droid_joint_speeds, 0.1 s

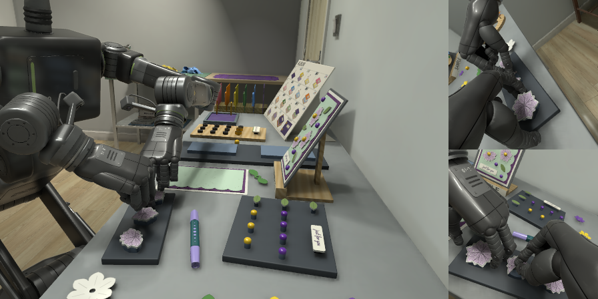R joints 74 52 -62 99 85 -51 14, 566 -148 48, -5 37 -93, 85 50 15, 0, tips 11 38 124, 18 43 123, 7 45 63, -10 43 56, -22 42 51. L joints 83 18 -74 91 70 -60 5, 525 -77 25, 3 -5 -100, -42 90 -6, 67, tips 15 -6 125, 24 -88 125, 6 -88 126, -10 -40 66, -22 -39 59. Torso joints 179. Base. Camera 956 -508 325, -50 80 -32, 84 54 3

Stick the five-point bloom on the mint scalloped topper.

[0.00, 0.00, 0.00, 0.00, 0.00, 0.00, 0.00, 1.00, 0.000, 0.000, 0.000, 0.000, 0.000, 0.000, 0.000, 0.000, 0.000, 0.000, 0.000, 0.000, 0.000, 0.000, 0.000, 0.00, 0.00, 0.00, 0.00, 0.00, 0.00, 0.00, 0.32, 0.000, 0.000, 0.000, 0.000, 0.000, 0.000, 0.000, 0.000, 0.000, 0.000, 0.000, 0.000, 0.000, 0.000, 0.000, 0.000, 0.000, 0.000, 0.00]
